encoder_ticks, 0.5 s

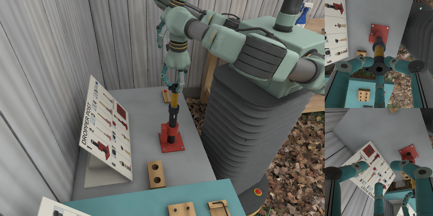R joints 113 63 -70 134 -127 143 101, 355 -303 410, 29 -8 -95, -9 99 -10, 50, tips 0 -33 146, 29 16 146, -29 16 146. L joints 112 -1 -93 89 -102 105 -106, 417 -99 335, 0 0 -100, -95 -31 0, 27, tips 0 20 145, 16 -10 145, -24 -11 147. Torso joints 337. Base. Camera 797 452 799, -38 -65 -66, -87 49 3
3334,2764,1252,3571,601,3672,3202,50,0,-33,146,29,16,146,-29,16,146,3323,2037,989,3063,892,3248,843,27,0,20,145,16,-10,145,-24,-11,147,337,0,0,2048

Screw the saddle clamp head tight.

3334,2763,1252,3570,601,3672,3202,50,0,-33,146,29,16,146,-29,16,146,3336,2038,973,3067,916,3227,519,12,0,11,141,3,-5,140,-2,-3,137,337,0,0,2048
